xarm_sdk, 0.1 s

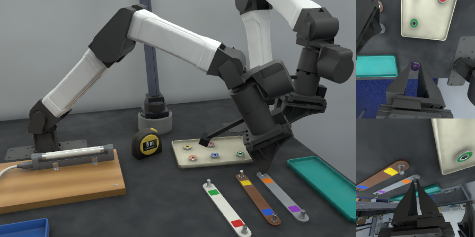R 327 176 21, 18 47 -86, -93 37 1, 7. L 231 259 77, -1 -15 -99, -98 21 -2, 21. Camera 944 -189 434, -89 24 -39, 27 96 0
right.set_servo_cartesian([327.4, 176.0, 21.2, 179.3, 30.1, -112.3])
right.set_gripper_position(79)
left.set_servo_cartesian([231.0, 258.6, 76.8, -179.0, -8.5, -102.6])
left.set_gripper_position(238)

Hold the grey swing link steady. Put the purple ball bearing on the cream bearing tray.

right.set_servo_cartesian([327.6, 175.7, 21.3, 179.3, 30.1, -112.3])
right.set_gripper_position(0)
left.set_servo_cartesian([207.6, 218.0, 69.5, -178.2, -8.3, -102.7])
left.set_gripper_position(124)
